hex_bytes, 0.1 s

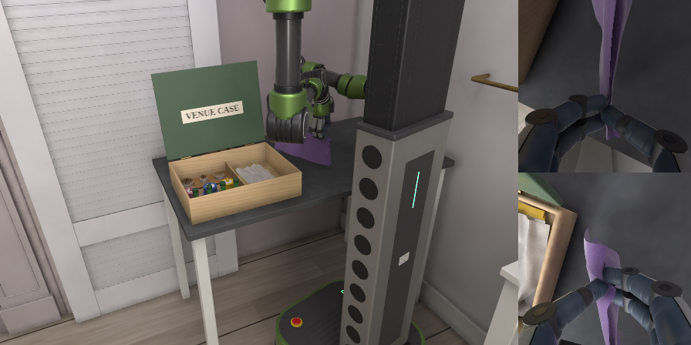R 93 559 1438, 0 100 0, 63 0 77, 0, tips 0 -5 142, 12 5 144, -12 6 144. L 212 560 1339, 0 100 0, 64 0 77, 0, tips 0 5 142, 12 -6 144, -12 -6 144. Base. Camera 715, -2 46 89, 100 4 0

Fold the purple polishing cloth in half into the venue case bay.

7FD809800800800800FFF8008008008008008008008008007FD809801800800800FFF800800800800800800800800800800800800
